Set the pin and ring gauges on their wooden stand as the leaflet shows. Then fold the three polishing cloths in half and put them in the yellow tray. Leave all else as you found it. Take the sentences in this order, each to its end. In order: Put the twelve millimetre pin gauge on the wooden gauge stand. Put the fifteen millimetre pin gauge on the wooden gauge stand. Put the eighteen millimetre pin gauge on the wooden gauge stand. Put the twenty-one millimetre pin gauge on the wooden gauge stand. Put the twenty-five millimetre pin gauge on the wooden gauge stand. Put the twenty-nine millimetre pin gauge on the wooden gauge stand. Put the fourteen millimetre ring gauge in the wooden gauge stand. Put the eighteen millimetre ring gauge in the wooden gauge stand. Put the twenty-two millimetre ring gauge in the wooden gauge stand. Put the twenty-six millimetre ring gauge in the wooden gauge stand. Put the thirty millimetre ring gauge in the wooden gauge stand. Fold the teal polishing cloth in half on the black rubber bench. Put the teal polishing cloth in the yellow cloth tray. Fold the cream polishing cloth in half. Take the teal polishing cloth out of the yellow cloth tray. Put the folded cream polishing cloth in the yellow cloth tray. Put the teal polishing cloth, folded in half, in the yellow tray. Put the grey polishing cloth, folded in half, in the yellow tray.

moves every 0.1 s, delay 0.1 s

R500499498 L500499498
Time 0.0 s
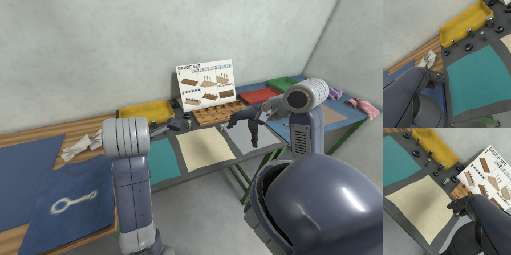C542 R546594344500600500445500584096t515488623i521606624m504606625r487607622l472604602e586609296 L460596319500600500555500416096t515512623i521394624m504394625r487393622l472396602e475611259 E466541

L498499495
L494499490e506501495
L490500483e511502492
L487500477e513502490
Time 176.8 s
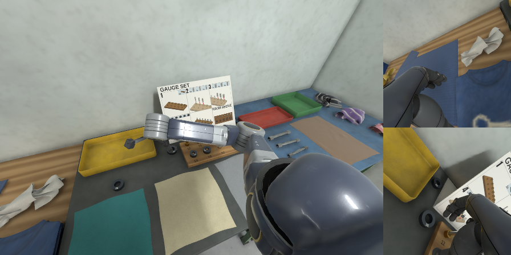C541 R475618357526596510466500594058t515510624i524583625m507583625r490541565l478539560e546589336 L360595239500600500571500429096t515512623i521394624m504394625r487393622l472396602e397598168 E466541

R480500519e481490504
R483501526e487491503
R485501529e488493502
R485501530e487494501
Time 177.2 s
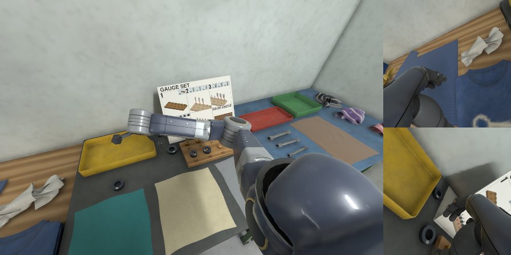C541 R465618364530595510466500594058t515510624i524583625m507583625r490541565l478539560e536585338 L360595239500600500571500429096t515512623i521394624m504394625r487393622l472396602e397598168 E466541

R485502531e486493501
R485501531
R485501531
R485502531
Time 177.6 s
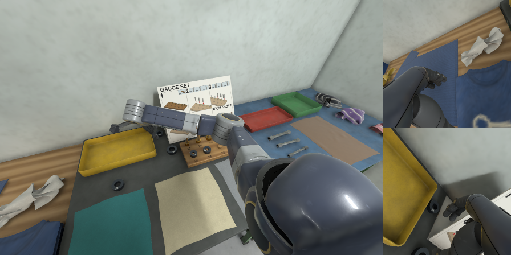C542 R458619378530595510466500594058t515510624i524583625m507583625r490541565l478539560e530582339 L360595239500600500571500429096t515512623i521394624m504394625r487393622l472396602e397598168 E466541

R485502531
R485502530
R487504528
R491508525
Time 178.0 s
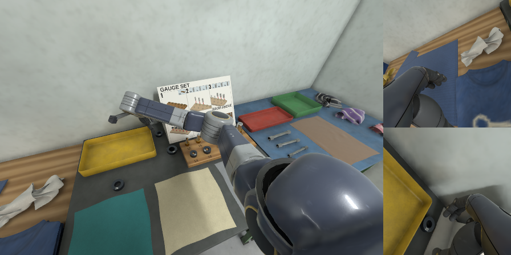C542 R451620392530595510466501594058t515510624i524583625m507583625r490541565l478539560e520579338 L360595239500600500571500429096t515512623i521394624m504394625r487393622l472396602e397598168 E466541

R497515519
R503522513e496506497
R507526508e502508498
R509526505
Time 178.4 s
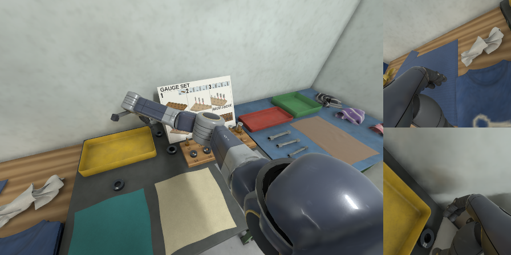C542 R449627401530595510466500594058t515510624i524583625m507583625r490541565l478539560e515580336 L360595239500600500571500429096t515512623i521394624m504394625r487393622l472396602e397598168 E466541

R509523502
R507516501
R504508500
hold
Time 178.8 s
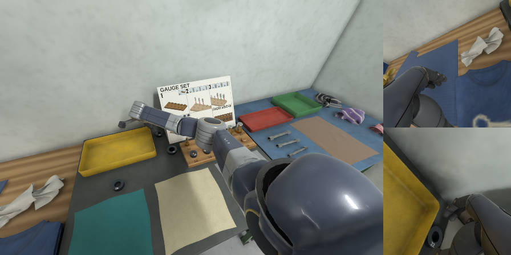C542 R452637402529595511466500594058t515510624i524583625m507583625r490541565l478539560e517584336 L360595239500600500571500429096t515512623i521394624m504394625r487393622l472396602e397599168 E466541

hold
hold
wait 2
R502501500
R502502500
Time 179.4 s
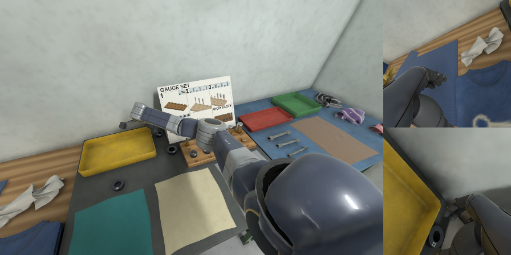C542 R452637402529595511466500594058t515510624i524583625m507583625r490541565l478539560e517585336 L360595239500600500571500429096t515512623i521394624m504394625r487393622l472396602e397598168 E466541

R503504500
R503504500
R504504500
R504504500
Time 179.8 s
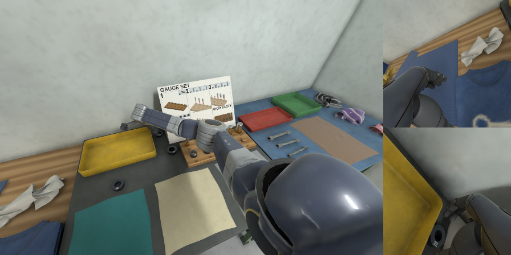C542 R453639402529595511466500594058t515510624i524583625m507583625r490541565l478539560e517585335 L360595239500600500571500429096t515512623i521394624m504394625r487393622l472396602e397598168 E466541

R503505500
R503505500
R503505500
R503504500500501500500
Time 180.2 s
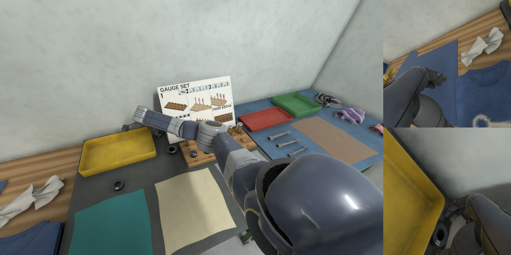C542 R453642403529595511466500594058t515510624i524583625m507583625r490541565l478539560e518587335 L360595239500600500571500429096t515512623i521394624m504394625r487393622l472396602e397598168 E466541

R503504500
R503505500
R504505500
R504504500
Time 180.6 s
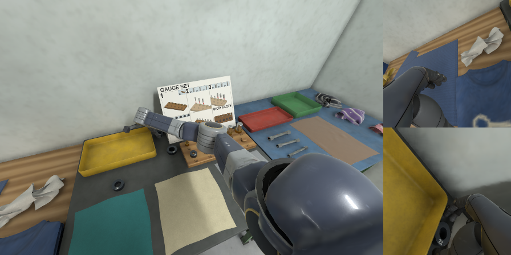C542 R454644403529595510467500594058t515510624i524583625m507583625r490541565l478539560e518588335 L360595239500600500571500429096t515512623i521394624m504394625r487393622l472396602e397598168 E466541

R503504500
R502504500
R502503500
R502502500
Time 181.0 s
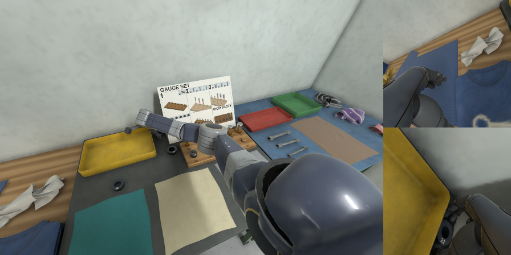C542 R455646403529595510467500594058t515510624i524583625m507583625r490541565l478539560e518589335 L360595239500600500571500429096t515512623i521394624m504394625r487393622l472396602e397598168 E466541

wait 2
Rt500503500i500498500m500498500
Rt500506500i500495500m500495500
hold
Rt500505500i500495500m500495500
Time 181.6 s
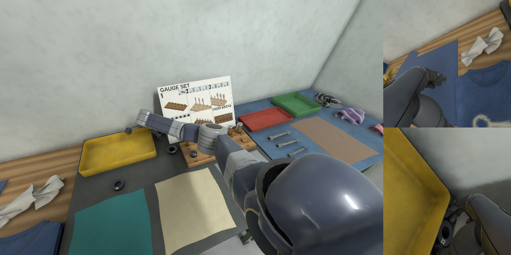C541 R455646403529595511467499594054t515513624i523582625m507581625r490541565l478539560e518589335 L360595239500600500571500429096t515512623i521394624m504394625r487393622l472396602e397599168 E466541

Rt500504500i500495500m500495500
R502501499499500500500t500504500m500495500
Rt500499500i500495500m500495500
R502501499m500495500
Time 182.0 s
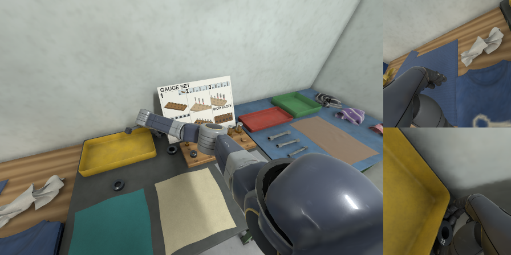C541 R455646403529595511467499594046t515517624i523581626m507575625r490541565l478539560e518589335 L360595239500600500571500429096t515512623i521394624m504394625r487393622l472396602e397599168 E466541

Ri500495500m500495500
Ri500495500m500501500
Ri500495500m500501500
Ri500495500
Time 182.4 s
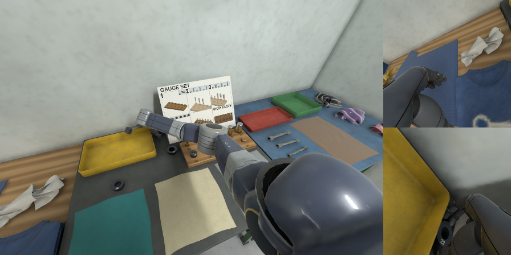C542 R455646403529595511467499594045t515516624i523578626m507572626r490541565l478539560e518589335 L360595239500600500571500429096t515512623i521394624m504394625r487393622l472396602e397598168 E466541

Ri500494500
hold
Ri500493500
Ri500493499
Ri500492499
Ri500492499
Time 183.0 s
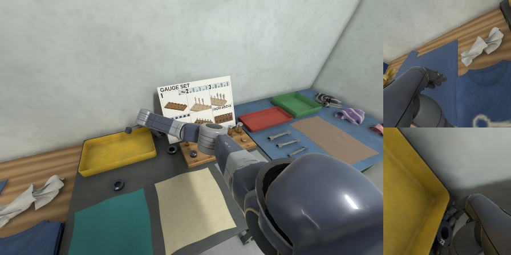C542 R455646404529595511467499594043t515516624i523574626m507573626r490541565l478539560e518589335 L360595239500600500571500429096t515512623i521394624m504394625r487393622l472396602e397599168 E466541

hold
Rt500504500i500498500m500498500
Rt501514498i499494498m500493498r500500499l501500498
Rt501523495i499489497m499489496r500500497
Rt502526494i499486496m499488496l501500497
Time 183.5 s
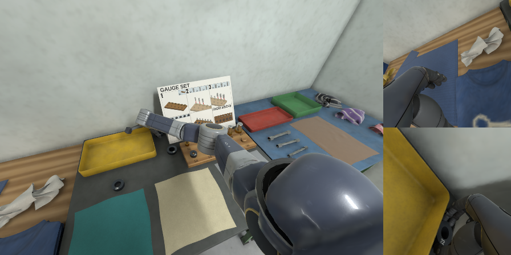C542 R455646403529595511467500594038t515518624i523571625m507571625r490541565l479539559e518589335 L360595239500600500571500429096t515512623i521394624m504394625r487393622l472396602e397599168 E466541

Rt502526494i499485497m499487496r500500497
Rr500500497l501500497
Rt501525494
Ri498485496r500500497l500500498
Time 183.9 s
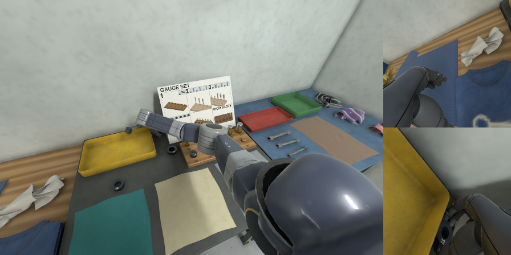C542 R455646404529595511467499594036t516519624i524570626m506571625r490541561l479539555e518589335 L360595239500600500571500429096t515512623i521394624m504394625r487393622l472396602e397599168 E466541

Rl500500498
hold
Rr500501498l500501498
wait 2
R501496498r499501498l500501499
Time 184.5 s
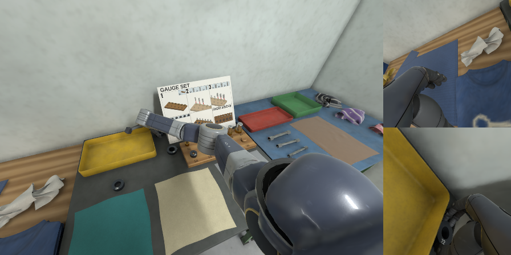C542 R455646403529595511467499594036t515519624i523570625m506570625r490541557l479540552e518589335 L360595239500600500571500429096t515512623i521394624m504394625r487393622l472396602e397598168 E466541

R500491497
R499487498t501522495i499488497m500489496l500501499
R499487499t501518496i499490497m500491497r500501499
R500491499t501519496i499489497m500490497
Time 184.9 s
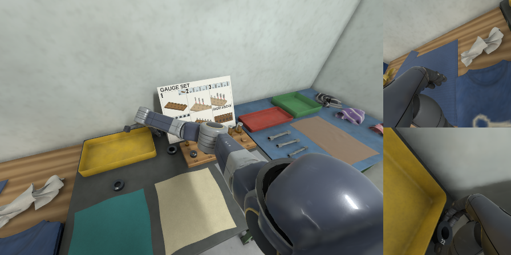C542 R455643403529595510467500594036t515519624i523570625m506570625r490542556l478541551e519588335 L360595239500600500571500429096t515512623i521394624m504394625r487393622l472396602e397598168 E466541

R500496499t501522495i499488497m500489496
Rt502525494i499487497m500488496
Rt502526494i498486497m500487496
R501498500
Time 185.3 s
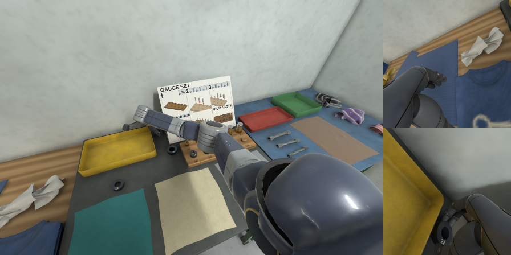C542 R454641403529595510467500594036t515519624i524570625m506570625r490543556l478541551e518587335 L360595239500600500571500429096t515512623i521394624m504394625r487393622l472396602e397598168 E466541

R500493499t502526493
R497486498
R495479497e495488503
R493474496e494485503
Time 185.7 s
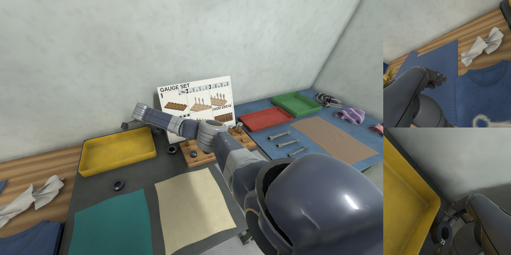C542 R453638402529595510467500594036t515519624i523569626m506570625r490543556l478541551e518586335 L360595239500600500571500429096t515512623i521394624m504394625r487393622l472396602e397598168 E466541

R493471495e493486502
R493471493e494487501
R497475489501500500500e500491502
R503481484e507496503
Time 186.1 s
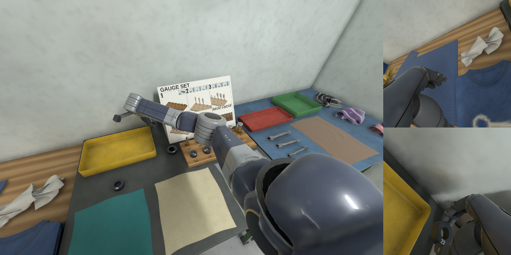C542 R450626400529595510467500594036t515519624i523569626m506570626r490543556l478541551e516580337 L360595239500600500571500429096t515512623i521394624m504394625r487393622l472396602e397598168 E466541

R510488478e515501504
R514493474e519506503
R517497471499500500500e520506503
R517497470
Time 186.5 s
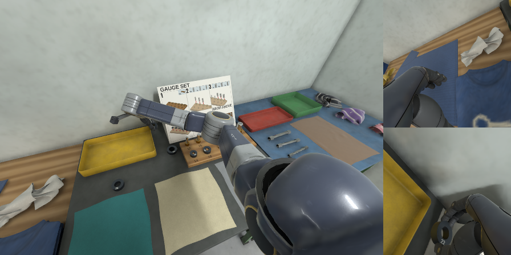C542 R453621390529595511467499594036t515519624i523569626m506570626r490543556l478541551e522580338 L360595239500600500571500429096t515512623i521394624m504394625r487393622l472396602e397598168 E466541

R517498470
R517498470
R517498470
R517498470
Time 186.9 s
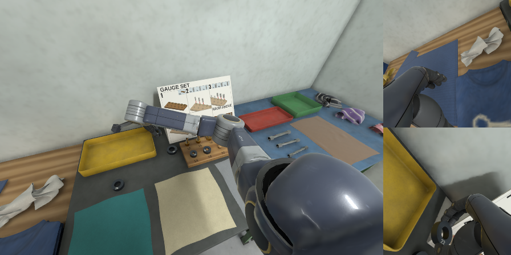C542 R460620377529595511467499594036t515519624i523569626m506570626r490543556l478541551e531583339 L360595239500600500571500429096t515512623i521394624m504394625r487393622l472396602e397598168 E466541

R517498470e512504499
R517498472e511503499
R519498477e514504499
R523499483e517505498
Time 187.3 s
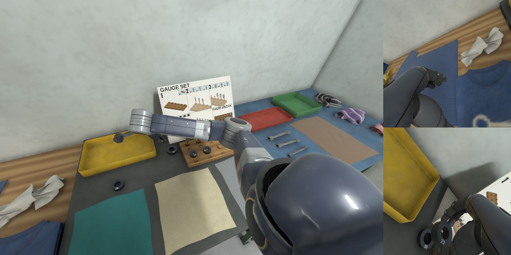C542 R467619364529595511467499594036t515519624i523569626m506570626r490543556l478541551e537586338 L360595239500600500571500429096t515512623i521394624m504394625r487393622l472396602e397598168 E466541

R527499492e522504497
R530500499e527504496
R532500504e530504494
R533500506e531503493
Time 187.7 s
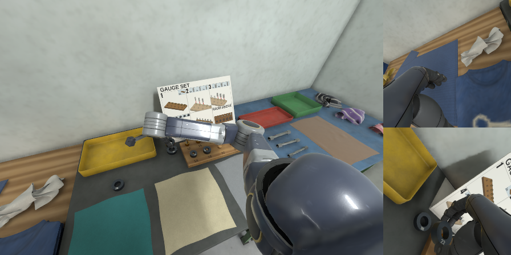C542 R478619362529595511467499594036t515519624i523569626m506570626r490543556l478541551e548588336 L360595239500600500571500429096t515512623i521394624m504394625r487393622l472396602e397598168 E466541

R534500507e532502491
R534500507e532503489
R533500507e531503487
R533500506t503526493e530502486
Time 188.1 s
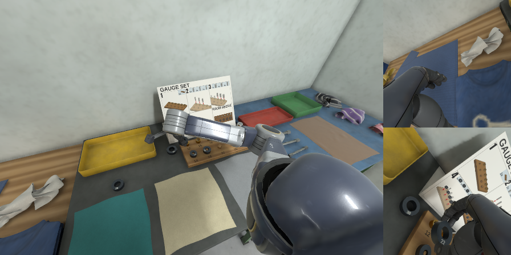C542 R493620364529595511467500594036t515519624i523569626m506570626r490543556l478541551e562589332 L360595239500600500571500429096t515512623i521394624m504394625r487393622l472396602e397598168 E466541

R533500506e530500485
R534500507
R534499507
R533500506
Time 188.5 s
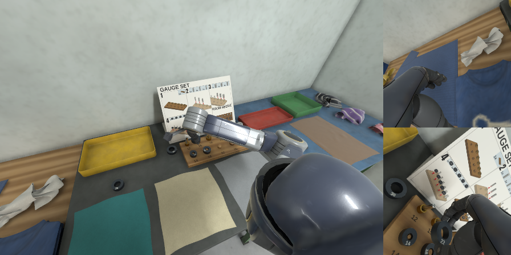C542 R507620367529595511467500594036t515519624i523570626m506570626r490543556l478541551e575590325 L360595239500600500571500429096t515512623i521394624m504394625r487393622l472396602e396598168 E466541

R533500506
R533500507
R533500507e522497479
R533500506
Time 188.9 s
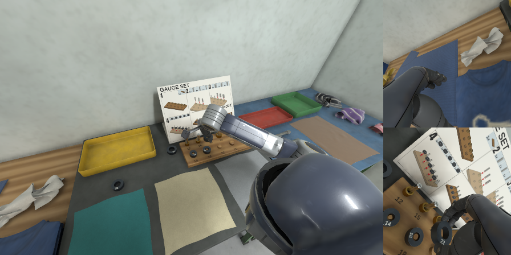C542 R522621370529595510467500594036t515519624i523570626m506570626r490543556l478541551e586592315 L360595239500600500571500429096t515512623i521394624m504394625r487393622l472396602e396598168 E466541

R533500506
R529503505
R521510504
R511517502
